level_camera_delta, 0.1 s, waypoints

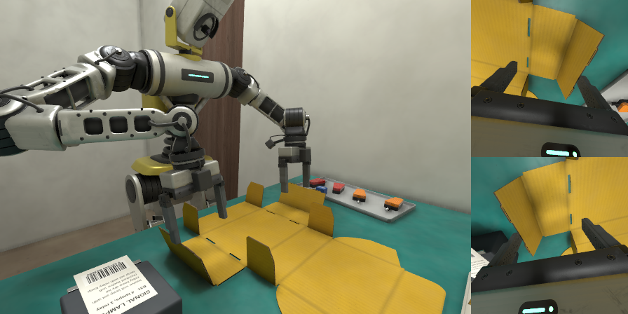R -64 243 454, 19 98 -7, 70 -9 71, 110. L 194 243 710, 6 98 -19, 72 9 68, 110. Base. Camera 1129, 1 22 98, 100 -3 0

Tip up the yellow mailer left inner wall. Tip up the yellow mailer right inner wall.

R484490483502500500500 L517491516500500501500 B500500500
